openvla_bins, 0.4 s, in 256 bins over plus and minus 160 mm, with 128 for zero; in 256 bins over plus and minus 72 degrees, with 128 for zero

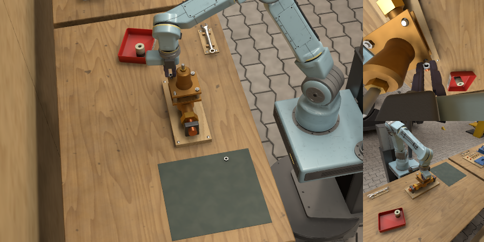R -30 -158 1852, 8 65 76, -100 2 8, 12. Base. Camera 1480, -5 -64 -77

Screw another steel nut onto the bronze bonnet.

127 130 126 134 180 189 8 128 128 128
